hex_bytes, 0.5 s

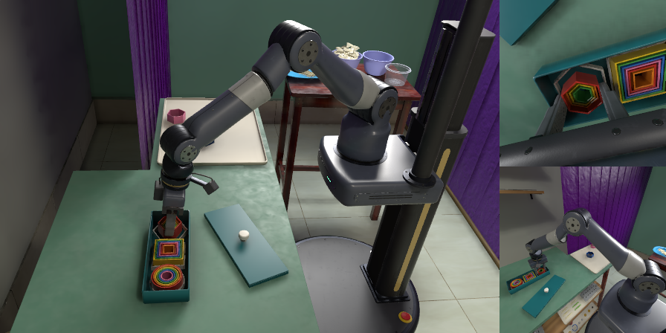R -151 715 801, -14 99 -1, 11 0 -99, 49. Base. Camera 754, 3 56 83, 100 -6 0

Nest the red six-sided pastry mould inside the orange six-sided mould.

8117F585C800800800A30800800800
